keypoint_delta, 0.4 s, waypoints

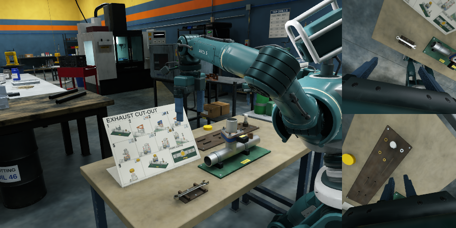R 475 373 1440, 0 100 0, 100 0 -2, 25. L 55 219 751, 0 100 0, 60 0 80, 110. Base. Camera 554, -1 28 96, 100 4 0

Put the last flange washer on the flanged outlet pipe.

R531571556501499498501499504 L500500500 B500500500
